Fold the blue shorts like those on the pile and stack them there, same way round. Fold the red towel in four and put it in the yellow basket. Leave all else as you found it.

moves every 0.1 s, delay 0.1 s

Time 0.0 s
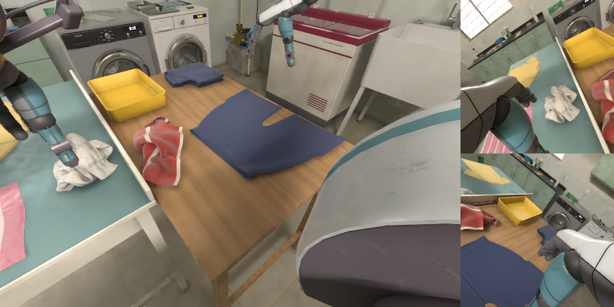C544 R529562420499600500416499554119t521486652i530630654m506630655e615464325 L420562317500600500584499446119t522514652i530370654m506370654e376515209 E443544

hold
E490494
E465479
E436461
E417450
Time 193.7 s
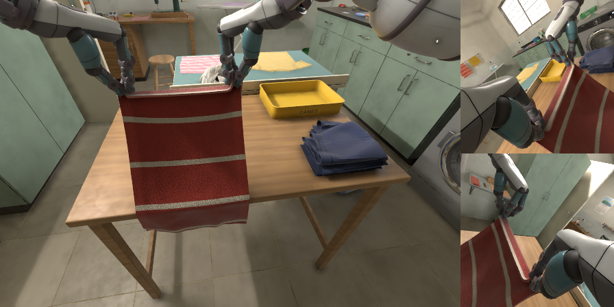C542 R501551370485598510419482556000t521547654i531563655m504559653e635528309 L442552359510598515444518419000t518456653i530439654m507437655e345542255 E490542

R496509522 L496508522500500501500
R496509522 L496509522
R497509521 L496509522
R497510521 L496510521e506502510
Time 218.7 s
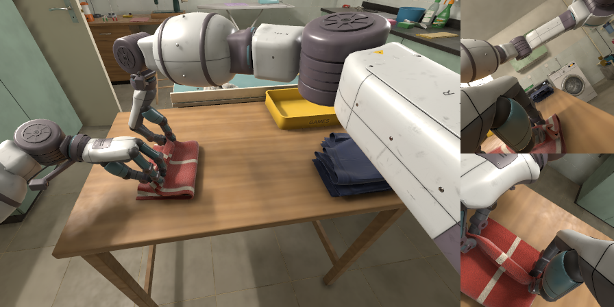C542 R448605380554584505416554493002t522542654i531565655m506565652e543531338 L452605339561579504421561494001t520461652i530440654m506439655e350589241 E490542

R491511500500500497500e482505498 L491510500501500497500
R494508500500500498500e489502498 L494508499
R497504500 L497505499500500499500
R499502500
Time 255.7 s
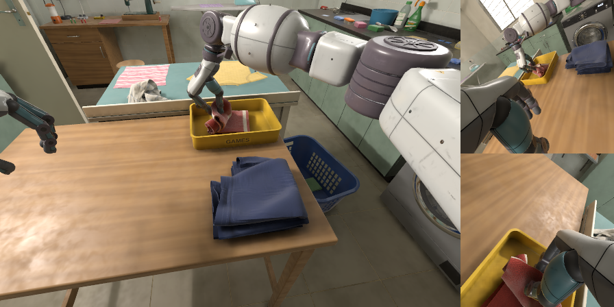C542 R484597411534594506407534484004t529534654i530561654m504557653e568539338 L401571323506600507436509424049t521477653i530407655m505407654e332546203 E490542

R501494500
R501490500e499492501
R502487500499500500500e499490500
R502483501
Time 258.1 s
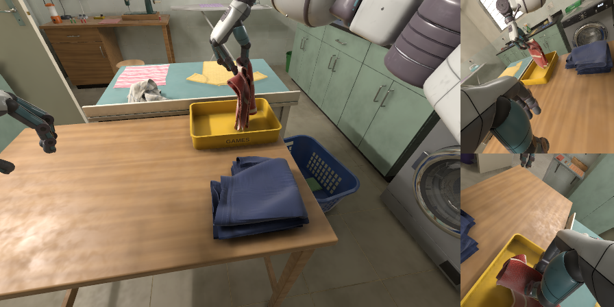C542 R504561415527596505405528483004t529535654i530561655m504557653e579523335 L401570323506600507436509424049t521477653i530407655m505407654e332546203 E490542

R517495503500500501500
R518495503e511496497
R518496503
R518496503
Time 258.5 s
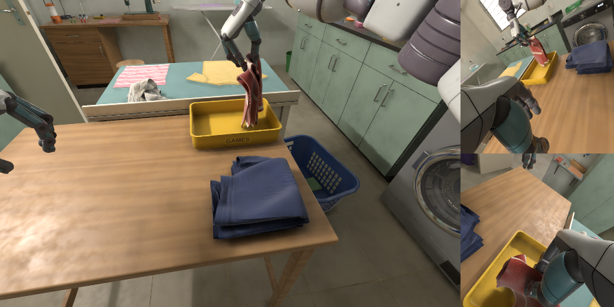C542 R511558416526596504405526483004t529535653i530562655m504558653e584522334 L402569323506600507436509424049t521477653i530407655m505407654e332546203 E490542

R518497503
R518500503499500501500
R518501503
R518503504500500500500
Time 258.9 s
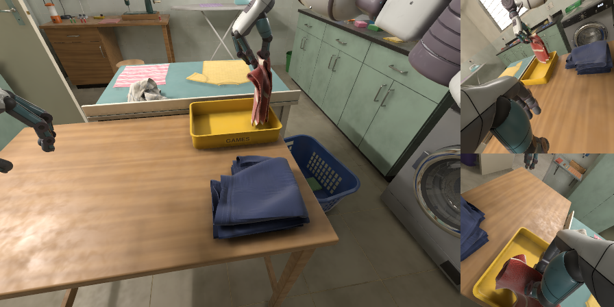C542 R520558417525597504405525483004t529535653i530562655m504558653e588522333 L402569323506600507436509424049t521477653i530407655m505407654e332546203 E490542

R517503503
R515504502e509499496
R513504502
R510503502
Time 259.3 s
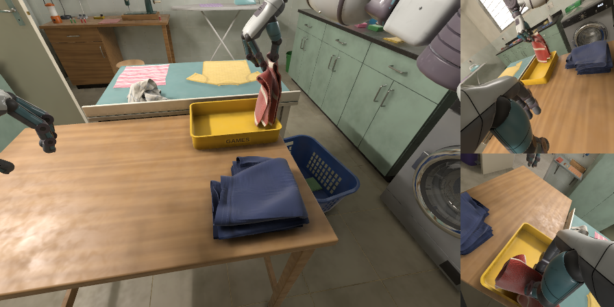C542 R526560419525597504405526483004t529535653i530562655m504558653e591524332 L401571323506600507436509424049t521477653i530407655m505407654e332547203 E490542

R507504501
hold
hold
hold
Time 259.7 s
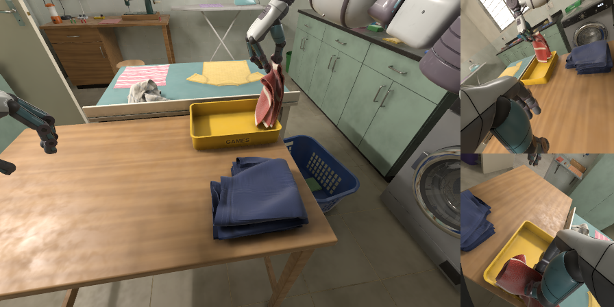C542 R529562419525597504405526483004t529535653i530562655m504558653e593525332 L401571323506600507436509424049t521477653i530407655m505407654e332546203 E490542

R500499500
hold
hold
hold
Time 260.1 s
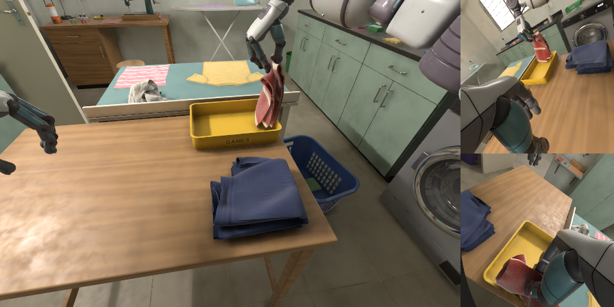C542 R529561419525597504405526483004t529535653i530562655m504558653e593525332 L401571323506600507436509424049t521477653i530407655m505407654e332546203 E490542

hold
R500497500
R500494500
R500490500500500501500
R500486500
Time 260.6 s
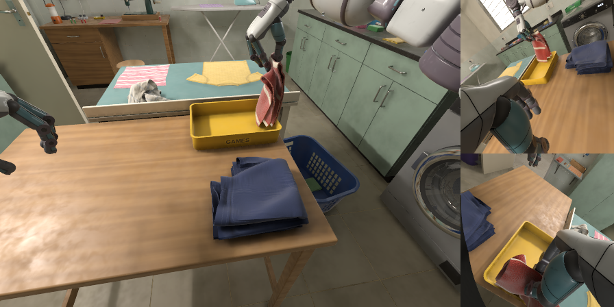C542 R529560419525597504405526483004t529535653i530562655m504558653e592524332 L401571323506600507436509424049t521477653i530407655m505407654e332546203 E490542

R501483500500500501500
R501482500500500502500
R502483500
R503484500500500501500
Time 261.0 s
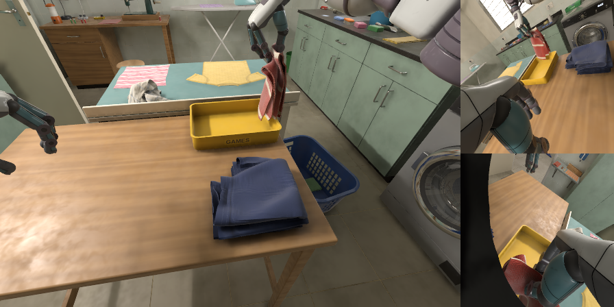C542 R529552419523597504404523483004t529535653i530562655m504558653e591521332 L401571323506600507436509424049t521477653i530407655m505407654e332546203 E490542

R506483501500500501500
R510483502500500501500e500490498 Le500500501
R514488502500500501500e502493499
R516494502e504496498 Le500502500
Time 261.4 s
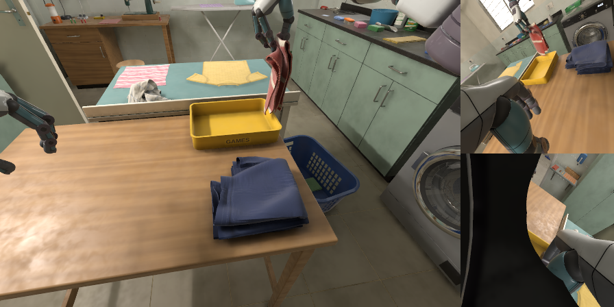C542 R533545420521598504404522483004t529535653i530562655m504558653e591518331 L402571323506600507436509424049t521477653i530407655m505407654e332546203 E490542

R519498504
R521502504
R519501504
R516503502
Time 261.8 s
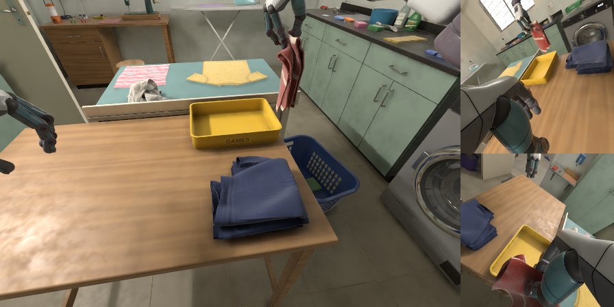C542 R540545421521598504404521483004t529535653i530562655m504558653e593517330 L402570323506600507436509424049t521477653i530407655m505407654e332546203 E490542

R509506501
R504511501
R501516501500500499500
R501520500
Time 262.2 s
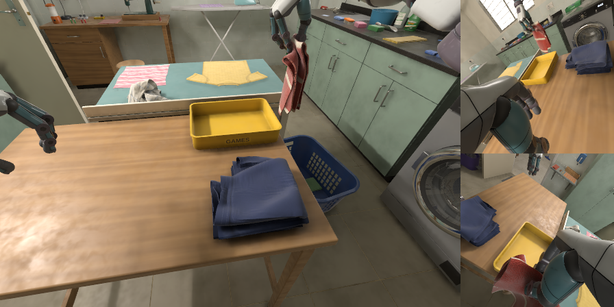C542 R544548422521598504404521483004t529535653i530562655m504558653e595519330 L401570323506600507436509424049t521477653i530407655m505407654e332546203 E490542

R500520500500500499500e505507500
R499518499500499498500e503504500
R494516498501499497500
R489516498501500496500
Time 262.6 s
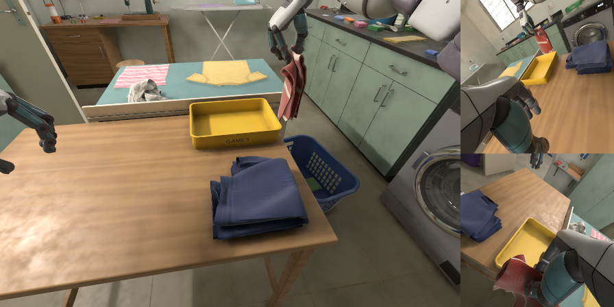C542 R543557421524597504405525482004t529535653i530562655m504558653e598523330 L401570323506600507436509424049t521477653i530407655m505407654e332546203 E490542

R485512498501500496500
R484511497501500496500
R483509497501500496500
R483507497501500495500
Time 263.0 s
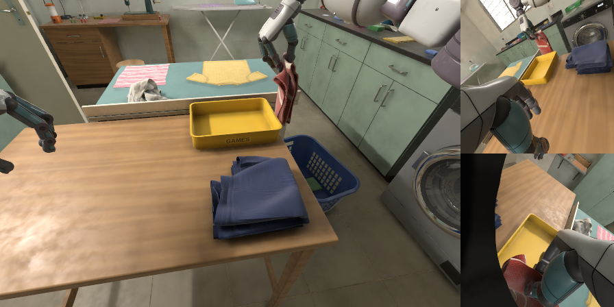C542 R538562421530595506406530483004t529535654i530561655m504558653e596524330 L402570323506600507436509424049t521477653i530407655m505407654e332546203 E490542

R482505497501500495500
R481504497501500495500e488495504
R481505496501500495500e488494504
R481505496501500494500
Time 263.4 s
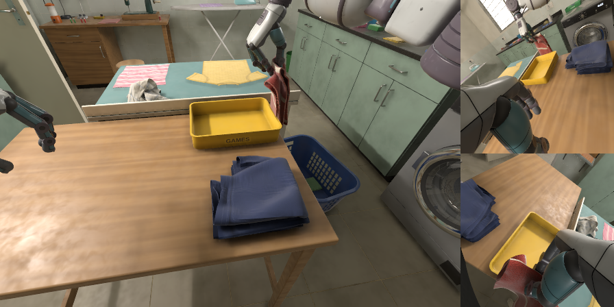C542 R530564419537593507409537484004t529535654i530561654m504557653e592523332 L402569323506600507436509424049t521477653i530407655m505407654e332546203 E490542

R482505497501500495500
R483506497501500495500
R484508497501500495500
R484509497500500496500
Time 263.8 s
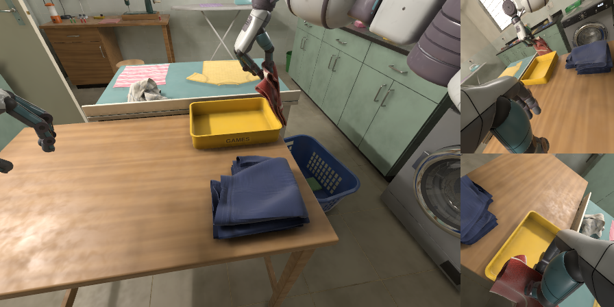C542 R523566418544589508412545484004t529534654i530561654m504557653e587522333 L402569323506600507436509424049t521477653i530407655m505407654e332546203 E490542

R484511497500499496500
R485512497501500495500
R485512497501500495500e488499502
R486512498501500496500
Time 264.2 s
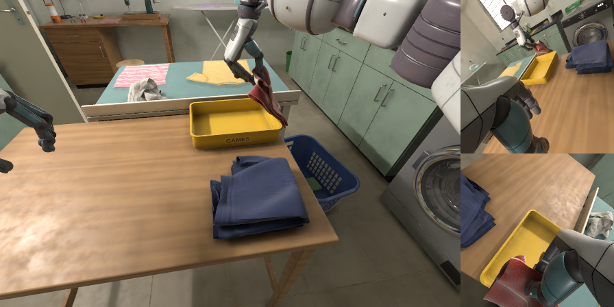C542 R516571417550586509415551485004t529534654i530561654m504557653e581523335 L402570323506600507436509424049t521477653i530407655m505407654e332546203 E490542

R486512498501500496500
R487515497500500496500
R487513498500500497500
R488513498501500498500
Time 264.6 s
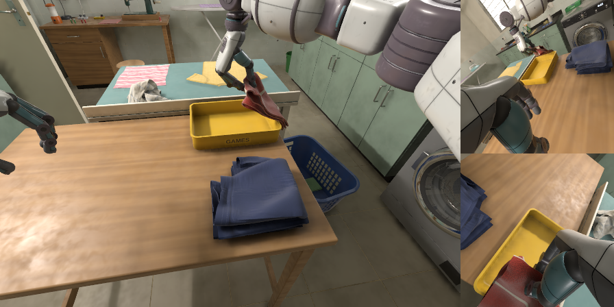C542 R511578416555583510418555485004t529535654i530561654m504557653e576525336 L401571323506600507436509424049t521477653i530407655m505407654e332546203 E490542

R488514498501500498500
R489514498
R489515498500500499500
R490515498500500499500e493502501
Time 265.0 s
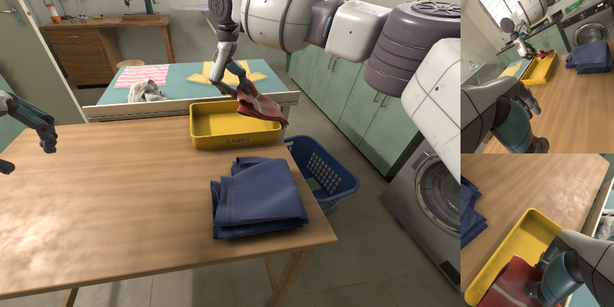C542 R506584415556582510419557486004t528535654i530561654m504557653e572528337 L401570323506600507436509424049t521477653i530407655m505407654e332546203 E490542

R489515498e491503502
R489513498500500499500
R489514498
R489514498500500501500
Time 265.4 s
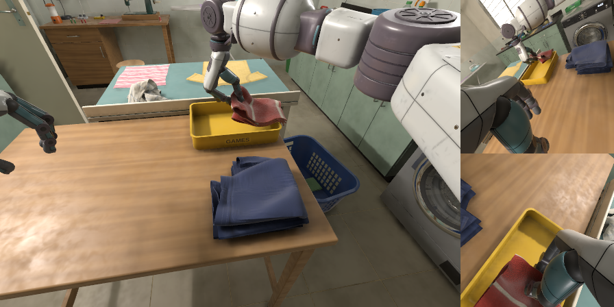C542 R501590414558581510420558486004t528535654i530561654m504557653e568530338 L401570323506600507436509424049t521477653i530407655m505407654e332546203 E490542

R488513498500499503500
R488511498500499503500
R489510497499500503500
R490510498
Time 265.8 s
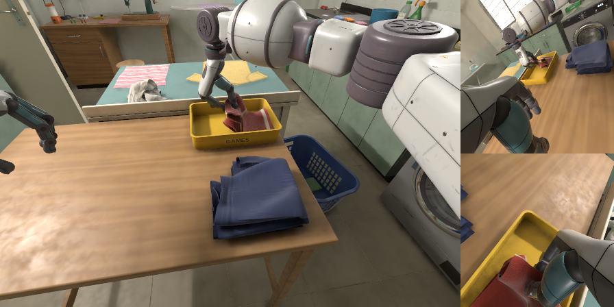C542 R496595413554583510418555485004t528535654i530561654m504557653e566533338 L401570323506600507436509424049t521477653i530407655m505407654e332546203 E490542

R493508499500500502500
R495505499
hold
hold
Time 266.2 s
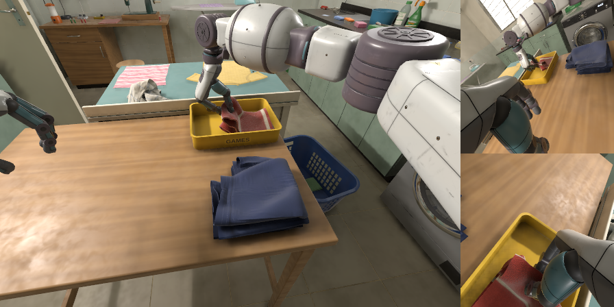C542 R493599413552585510417553485004t528535653i530561654m504557653e565536338 L401570323506600507436509424049t521477653i530407655m505407654e332546203 E490542

hold
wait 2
R499500500500500501500
R497501500
R495502499499500502500
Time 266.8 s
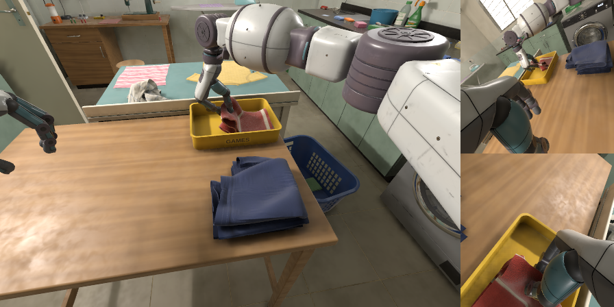C542 R493599413552585510416552485004t528535653i530561654m504557653e566536338 L401570323506600507436509424049t521477653i530407655m505407654e332546203 E490542

R493503499499500503500
R492504499499500504500
R491505499499500505500e500502500
R492505499499500506500
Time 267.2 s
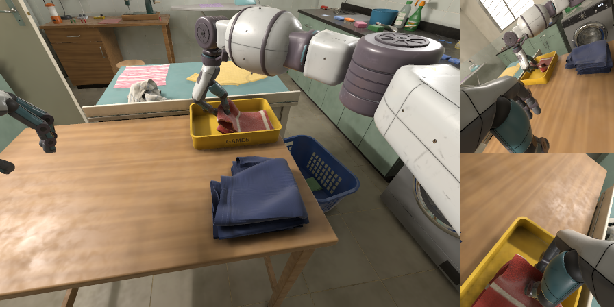C542 R489600412547588508414548484004t528535653i530561655m504557653e565538338 L401570323506600507436509424049t521477653i530407655m505407654e332546203 E490542

R492505499499500507500
R493506500499500507500
R495505500499500507500
R496504500499500506500
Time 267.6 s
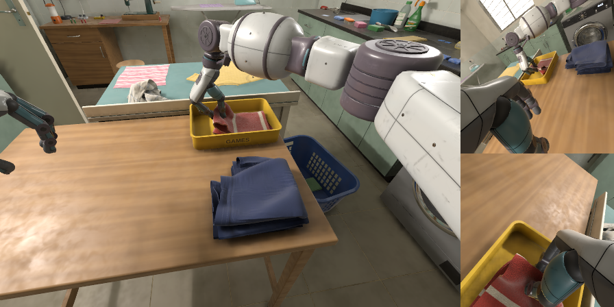C542 R485603412539592507409539484004t528535653i530562655m504558653e566540338 L401570323506600507436509424049t521477653i530407655m505407654e332546203 E490542

R498503500499500505500
R499501500
hold
hold
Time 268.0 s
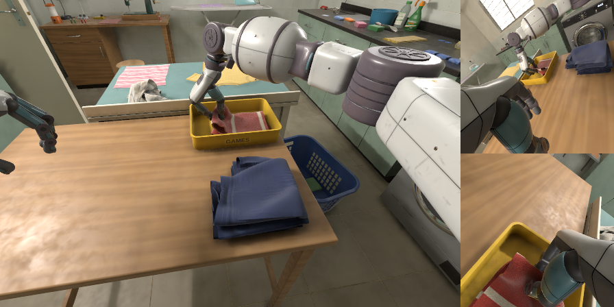C542 R484604412533594506407534483003t528536653i530562655m504558653e568543338 L401570323506600507436509424049t521477653i530407655m505407654e332546203 E490542

hold
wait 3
R500498500t497533488i499479490m503494496
R500497500t495518495i500499499m502506499
R500497500t493501499i500515500m500517501
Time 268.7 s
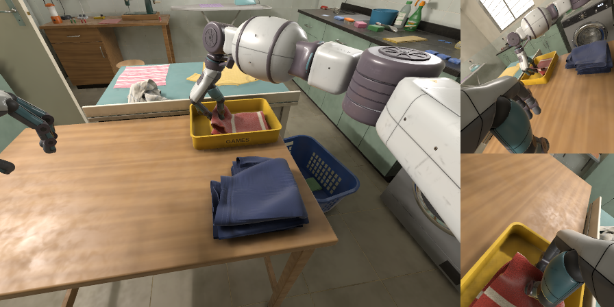C542 R484603412533594506407534483004t528536653i529563655m505559654e568543338 L401570323506600507436509424049t521477653i530407655m505407654e332546203 E490542

R500497499t493494500i500520500m500520500
R499497500t493491500i500520499m500518499
R499497500t495491500i500516498m501518499
R497497499t498496500i500505499m500509500
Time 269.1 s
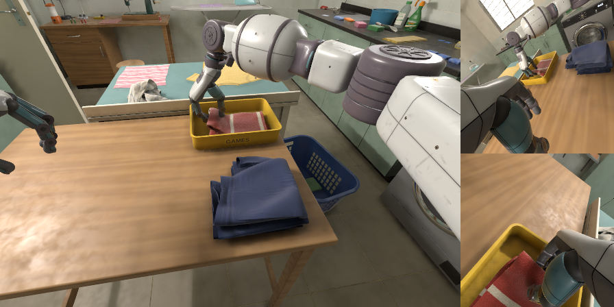C542 R484602412533594506407534483031t521532653i530585655m506581653e568542338 L401570323506600507436509424049t521477653i530407655m505407654e332546203 E490542

R496496499t500500501i500499500m500502501
R494495499
R492494499t501502500
R489492498i500499500
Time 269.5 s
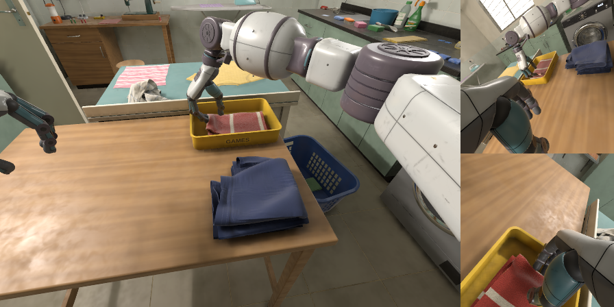C542 R482600411533594506407534483036t520530654i530586655m506586654e567541338 L401570323506600507436509424049t521477653i530407655m505407654e332546203 E490542

R488490498
R489487498
R490484499e492489500
R492481499e493487500
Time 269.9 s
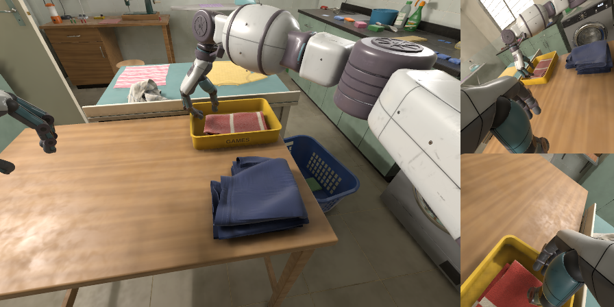C542 R478595410533594506407534483034t521531653i530586655m506586654e563539339 L402570323506600507436509424049t521477653i530407655m505407654e332546203 E490542

R494478499e494487500
R496475499
R498475499
R500484500
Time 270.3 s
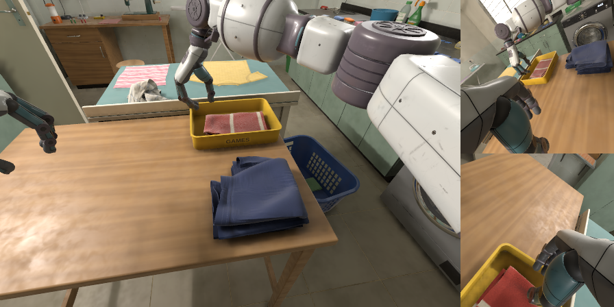C542 R475585410533594506407534483034t521531653i530586655m506586654e561534339 L402570323506600507436509424049t521477653i530407655m505407654e332546203 E490542

hold
R500501500
hold
hold
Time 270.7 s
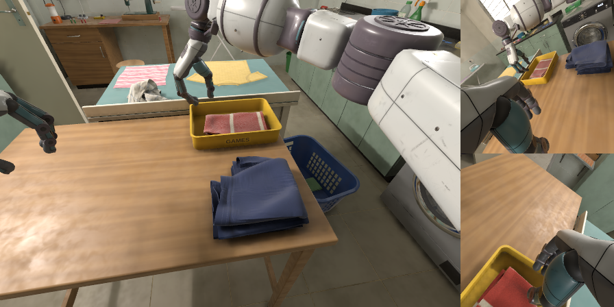C542 R475583410533594506407534483034t521531653i530586655m506586654e560532338 L401570323506600507436509424049t521477653i530407655m505407654e332546203 E490542

hold
R502497499500501501500t501498500i500501500m500501500 L500499500t500502500i500498500m500499500
R505493499500502501500t501497500i500502500m500502500 L500498500
R510488497500503502500t500495500i500505500m500505500 L500496499t500504500i500496500m500496500
R513483495500504503500t500498500i500502500m500502500 L500494499499499501500t500501500i500499500m500498500
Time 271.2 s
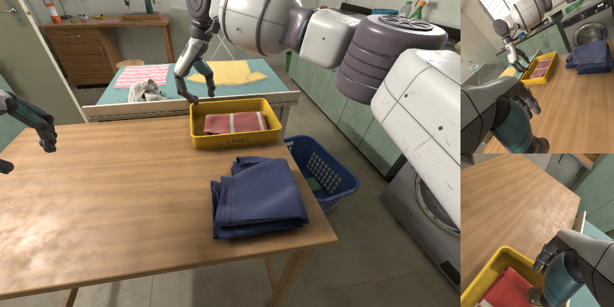C542 R476581410533594505407533485036t521530653i530586655m506587654e562532338 L401570323506600507436509424051t521478653i530406655m505406654e332546203 E490542

R516480494500505504500t500496500i500504500m500504500 L501492499t500504500i500496500m500496500
R518478493499506505500t500498500i500501500m500501500e530491495 L501492499t500501500i500499500m500499500
R520478492499507505500t500495500i500505500m500504500 L501492499500499501500t500505500i500496500m500496500
R520478492500506505500t500499500i500501500m500501500 L500492498499499501500t500501500i500499500m501499500
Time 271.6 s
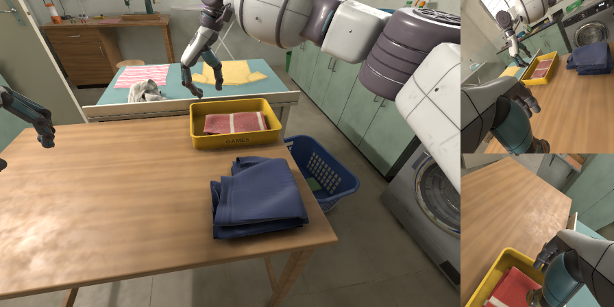C542 R482573407528596503404528491044t521526653i530591655m506591654e573529337 L401567323505600506436508423058t521481653i530403655m505403654e332546204 E490542

R519480491500506505500t500496500i500504500m500504500 L500492498499499501500t500504500i500496500m501496500
R519481491499506505500t500499500i500501500m500501500 L500492499t500501500i500499500m500499500
R520481490499506505500t500495500i500504500m500505500 L501492499499499501500t500504500i500496500m500496500
R520482490499506505500t500499500i500501500m500501500 L501492499t500501500i500499500m500499500
